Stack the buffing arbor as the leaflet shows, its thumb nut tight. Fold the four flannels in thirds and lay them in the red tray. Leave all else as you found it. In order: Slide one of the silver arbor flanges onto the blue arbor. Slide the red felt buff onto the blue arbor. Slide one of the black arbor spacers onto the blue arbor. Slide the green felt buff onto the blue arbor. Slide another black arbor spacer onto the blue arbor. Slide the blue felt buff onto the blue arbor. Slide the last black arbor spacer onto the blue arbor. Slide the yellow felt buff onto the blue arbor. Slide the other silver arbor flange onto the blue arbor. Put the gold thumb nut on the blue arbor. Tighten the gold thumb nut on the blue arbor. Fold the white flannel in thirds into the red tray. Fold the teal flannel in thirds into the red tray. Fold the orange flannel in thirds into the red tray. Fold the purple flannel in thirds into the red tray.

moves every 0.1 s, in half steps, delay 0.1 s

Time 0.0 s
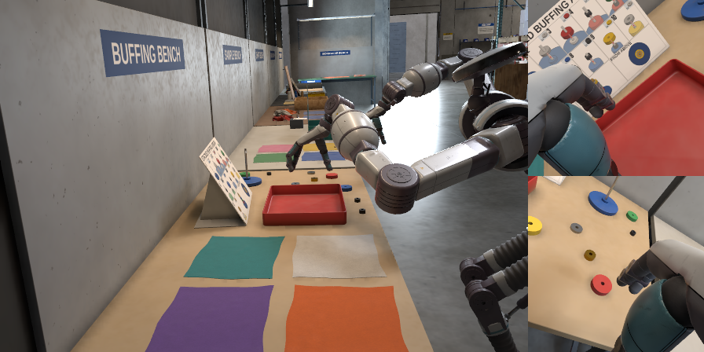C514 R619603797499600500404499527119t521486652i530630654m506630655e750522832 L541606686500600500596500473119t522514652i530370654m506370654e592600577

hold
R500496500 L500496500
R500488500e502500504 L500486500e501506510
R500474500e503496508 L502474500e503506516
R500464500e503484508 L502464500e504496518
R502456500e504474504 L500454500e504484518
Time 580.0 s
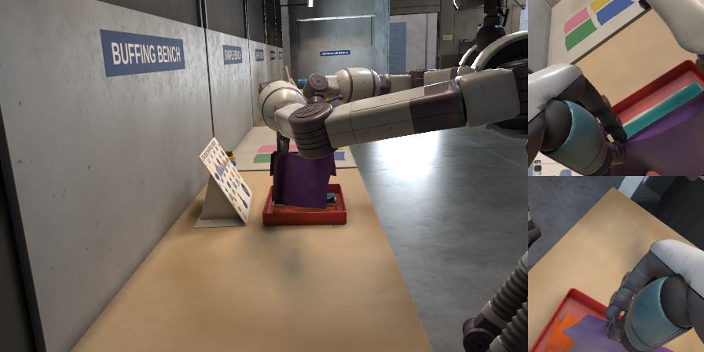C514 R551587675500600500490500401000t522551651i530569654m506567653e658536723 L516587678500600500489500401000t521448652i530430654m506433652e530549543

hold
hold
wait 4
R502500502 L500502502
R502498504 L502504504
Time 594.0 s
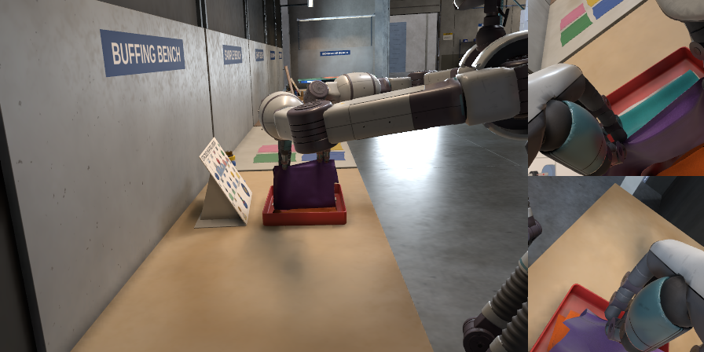C514 R551594673500600500490500401000t522551651i530569654m506567653e658538723 L517601677500600500489500401000t521448652i530430654m506433652e528546539

R499504484 L498504482
R497504484 L497504484
R497504486 L497504486
R499504488 L499504488
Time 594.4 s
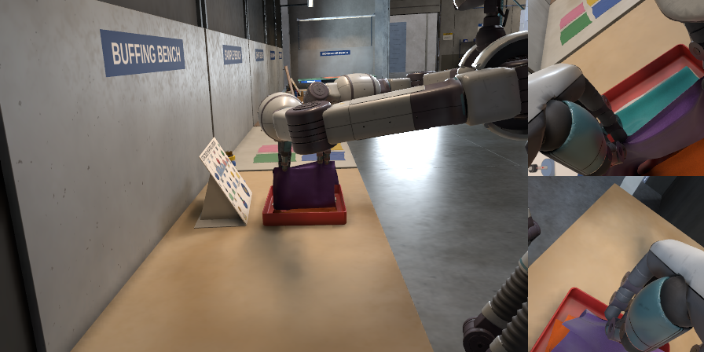C514 R551594670500600500489500401000t522551651i530569654m506567653e657539723 L516601674500600500489500401000t521448652i530430654m506433652e527546536

R501504490e498496500 L499504490
R501502492e498496500 L501502494
Re498498500
hold
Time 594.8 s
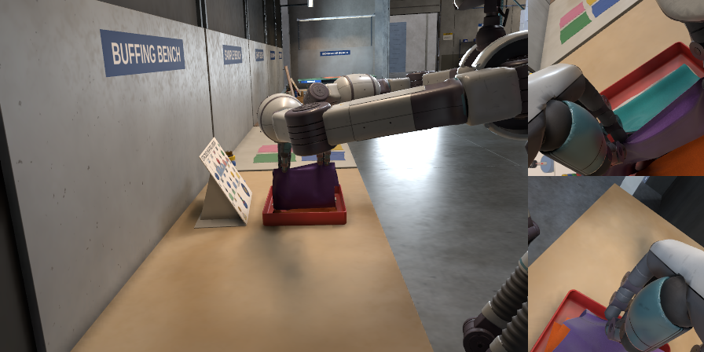C514 R551595668500600500490500401000t522551651i530569654m506567653e656538723 L516602672500600500489500401000t521448652i530430654m506433652e527546534

hold
L498500500
R500500500
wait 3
R500500498 L500500498
R498500496 L500498496
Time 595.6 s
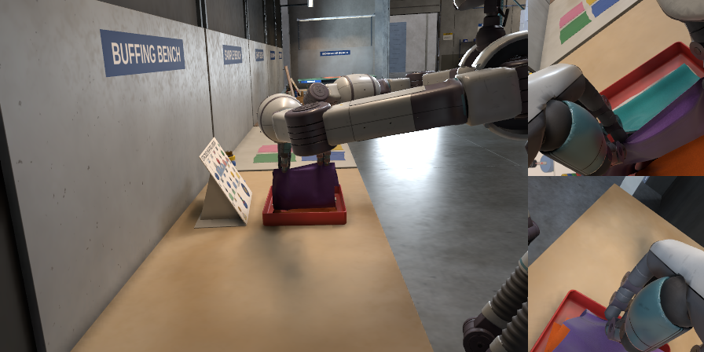C514 R551595668500600500490500401000t522551651i530569654m506567653e656538723 L516602672500600500489500401000t521448652i530430654m506433652e527547534

R499500494 L499498492
R499500492 L497498490
R499500490 L497498488
R499502490 L497498486
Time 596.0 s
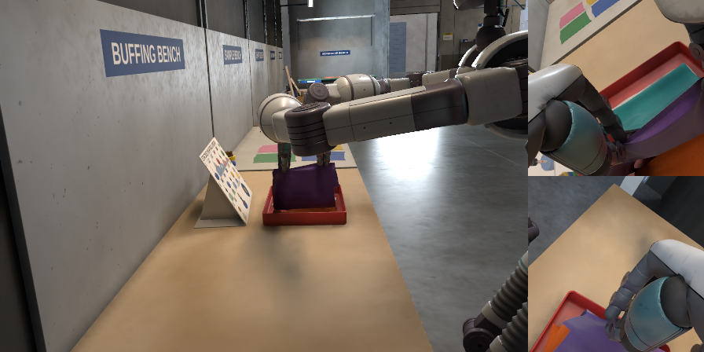C514 R551595667500600500490500401000t522551651i530569654m506567653e656539722 L516602670500600500489500401000t521448652i530430654m506433652e527547532

R499502490 L497498486
R499500488 L499498486
R499500488 L499496486
R499500488 L497496486
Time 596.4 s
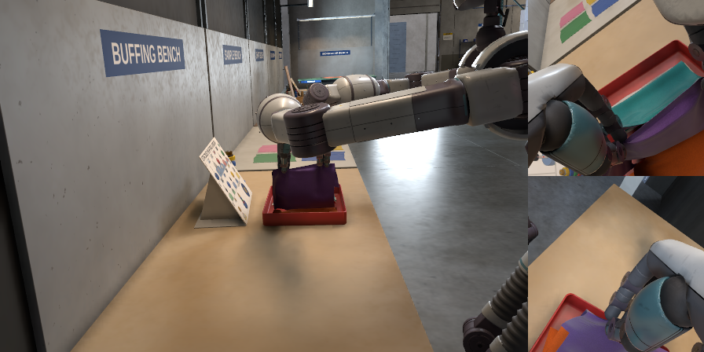C514 R550595665500600500490500401000t522551651i530569654m506567653e655539722 L516601668500600500489500401000t521448652i530430654m506433652e526547530

R499502488 L497498486
R499500488 L497498486
R499500488 L497498486498500498500
R497500488 L497496486
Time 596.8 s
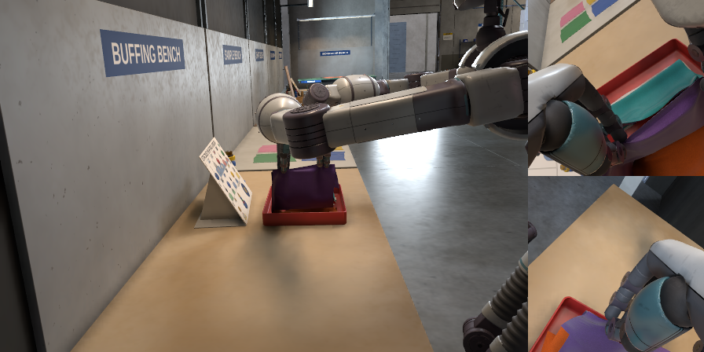C514 R550595662500600500489500401000t522551651i530569654m506567653e654539722 L515601664500600500489500401000t521448652i530430654m506433652e525547526

R497502490 L497498488500500500500
R499502490 L497498490e495492488
Re498496500 L499498492
R500500496 L501498494
